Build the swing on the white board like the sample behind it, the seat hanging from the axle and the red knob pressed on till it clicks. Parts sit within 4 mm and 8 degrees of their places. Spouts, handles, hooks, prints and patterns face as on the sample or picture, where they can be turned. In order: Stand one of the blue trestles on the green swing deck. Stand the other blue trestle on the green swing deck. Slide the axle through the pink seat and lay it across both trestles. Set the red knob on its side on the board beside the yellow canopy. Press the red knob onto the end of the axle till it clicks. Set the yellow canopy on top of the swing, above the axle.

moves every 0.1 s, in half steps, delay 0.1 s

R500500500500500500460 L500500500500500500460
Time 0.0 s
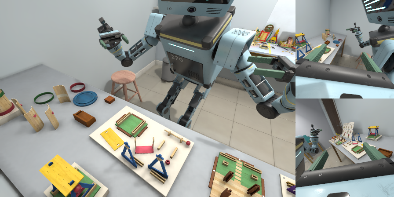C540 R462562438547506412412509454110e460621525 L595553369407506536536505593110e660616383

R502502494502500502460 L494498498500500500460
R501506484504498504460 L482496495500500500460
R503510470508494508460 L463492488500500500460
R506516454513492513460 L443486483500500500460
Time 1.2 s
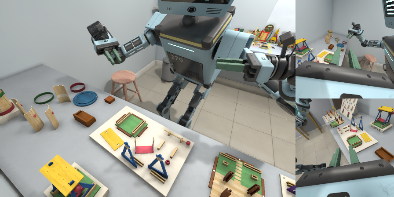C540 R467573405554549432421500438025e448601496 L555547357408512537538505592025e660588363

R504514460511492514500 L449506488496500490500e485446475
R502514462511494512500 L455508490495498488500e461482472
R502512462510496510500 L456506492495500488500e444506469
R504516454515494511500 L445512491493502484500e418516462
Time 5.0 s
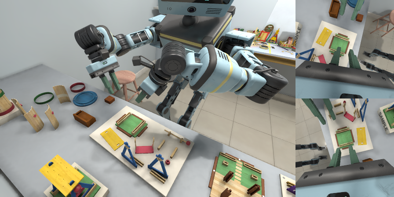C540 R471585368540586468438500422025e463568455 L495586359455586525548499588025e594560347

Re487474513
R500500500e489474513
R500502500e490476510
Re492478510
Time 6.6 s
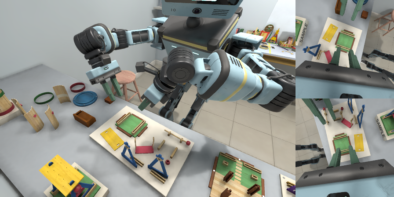C540 R475585354540586468438499422025e464560445 L500585346455586525548499588025e599559333

B519534500
B519535500
B519535500
B519535500
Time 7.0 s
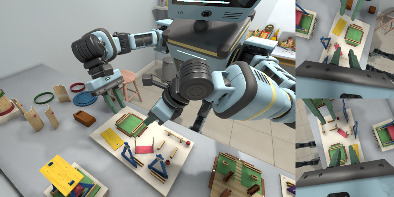C540 R480585337539586468438499422025e469560428 L505586328455586525548499588025e604559316

B519533500
B517531500
B515528500
B513524500
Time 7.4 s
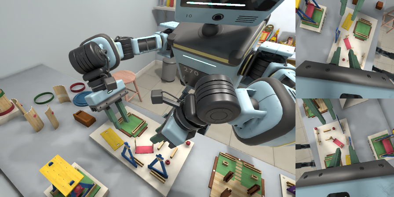C540 R485586323539586468438500422025e473560416 L509586315455586525548499588025e608559304

B511520500
B509515500
B506510500
hold
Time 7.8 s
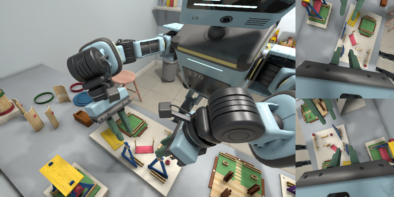C540 R487586314539586468438500422025e476560406 L512586306455586525548499588025e611559294

hold
hold
hold
hold
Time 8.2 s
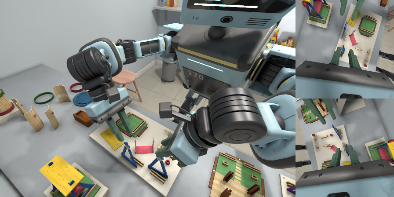C540 R487585314539586468438499422025e477560405 L512586306455586525548499588025e611559293

hold
hold
R500508500
R500518500
R500530500
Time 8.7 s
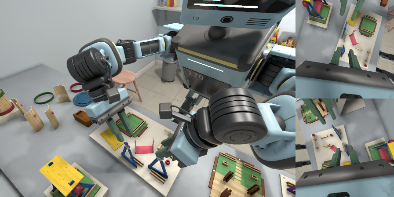C540 R488586314539586468438499422025e477560405 L512586305455586525548499588025e611559293

R502538500
R502544500
R500546500502498500500
R500540500
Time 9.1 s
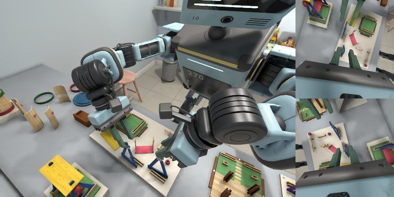C540 R488595314539586468438500422025e476566406 L512586305455586525548499588025e611559293

R502530500
R500518500
R500510500
hold
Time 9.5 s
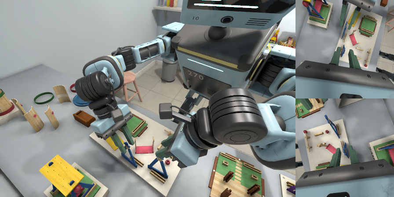C540 R488601314540586469438500421025e475568406 L512586305455586525548499588025e611559293

hold
R500500500500500500474
hold
hold
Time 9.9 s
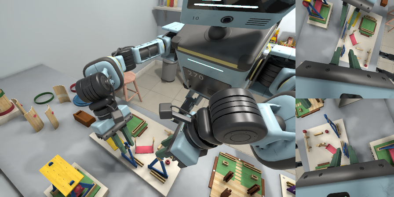C540 R488601314540586469438500421015e475568406 L512586305455586525548499588025e611559293

hold
hold
hold
R500494500 L500504502
R500486500 L498510502
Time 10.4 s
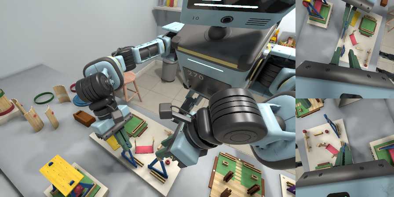C540 R488601314540586469438500421003e475568406 L512586306455586525548499588025e611559293

R500476502500502500500 L498516502
R500470504500506500500 L498516504502500500500
R496466508500512500500 L498514504
R495464514500520500500 L498512502
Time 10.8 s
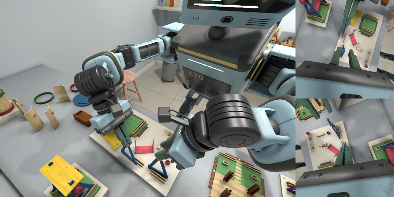C540 R488596314539586468436500423003e475566407 L512589306455586526548499588025e611560293

R495468522500528500500
R493476530500534500500
R492482536500536498500
R492486540500536498500
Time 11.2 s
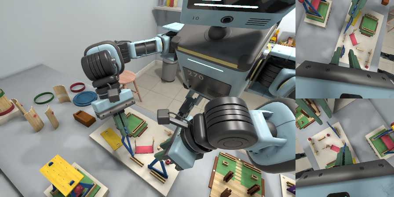C540 R486589321529586459418500443003e467564418 L512590306455586526548499588025e611561293

R492490542500536500500
R492492542500536500500
R490494545500536498500
R490496545500536498500
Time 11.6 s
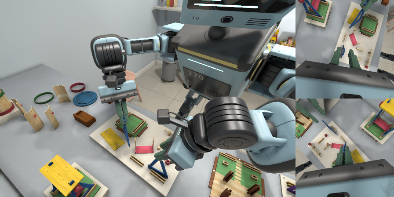C540 R484587331517586452405500467003e461563430 L512590306455586526548498588025e611561293

R490498545502538500500
R490500545502538500500
R490502545500536500500
R490502547500536500500
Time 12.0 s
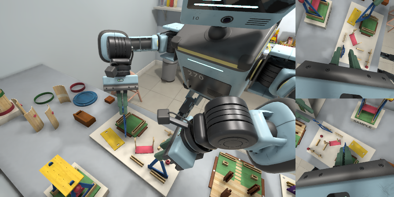C540 R482587340503586449400501495003e458562439 L512590306455586526548498588025e611561293

R490502547502538500500
R490504547502538500500
R490508545500536500500
R490510545500536498500e495492530
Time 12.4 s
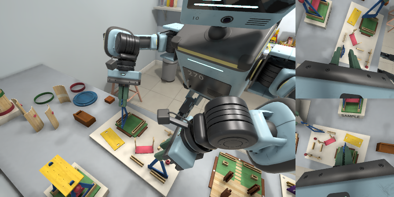C540 R480588350490586450402501520003e456561445 L512590306455586526548498588025e611561293

R492514544500538498500
R492516542502536500500
R494520534502532500500
R493520526500528500500
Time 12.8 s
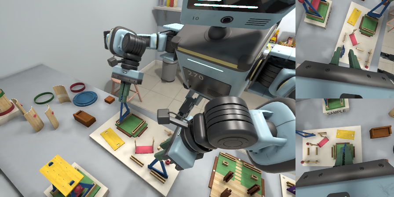C540 R477591360476587456413501549003e455561451 L512590306455586526548498588025e611561293

R495516518500520500500
R498510510500512500500
R500506504500506500500
hold
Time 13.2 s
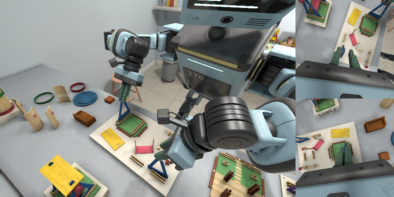C540 R477594362472586458419501558003e455562452 L512590306455586526548499588025e611561293

hold
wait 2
R498502500502500500500 L500508500
R498506498 L500518500
R498512498 L500532500500500498500
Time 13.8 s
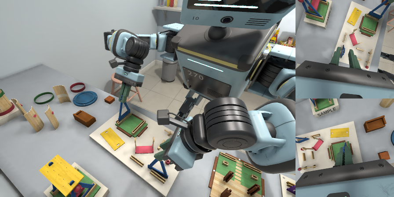C540 R476594362472587459419501558003e455562451 L512591306455586526548498588025e611562293

R498518498 L498538502
R498520500 L498538502
R500520500502500500500 L500530500
R500520500 L500520500
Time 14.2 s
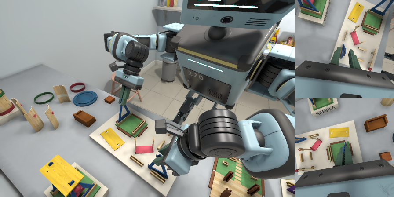C540 R476598362471587459419501558003e455563451 L511599306456586526548498588025e611565293

R500522500 L500512500
R500518502500500500500
R500516502
R500514500
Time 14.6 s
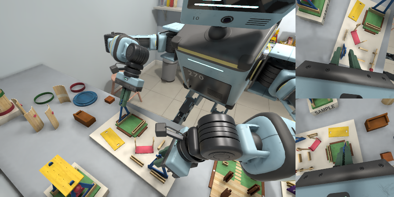C540 R476600362471586459419500558003e455565452 L512601307456586526548498588025e612567293

R500510500
R500506500
R500502500 L500500500500500500475
hold
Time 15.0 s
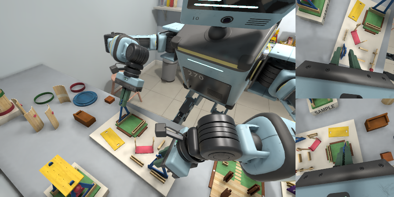C540 R476600362471587459419500558003e455565451 L511601306456586526548498588025e612567293

hold
hold
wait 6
R500502500502500500518
hold
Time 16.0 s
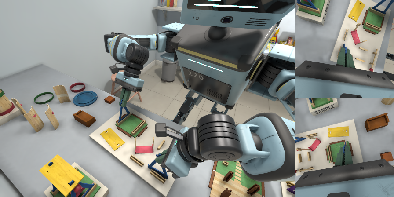C540 R476600362471587459419500558003e455565451 L512601307456586526548498588003e612567293

hold
hold
R500496502 L498496500
R500490502 L498492500
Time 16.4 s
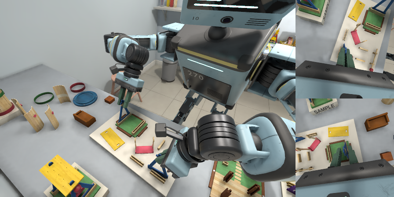C540 R476600362471587460419500558021e455565451 L511601306456586526548498588003e612567293

R502482504 L500482500
R504474506e500482502 L500472500500498500500
R502466510500504500500e500476504 L498464502500492500500
R499460512500510500500 L496456506500486500500
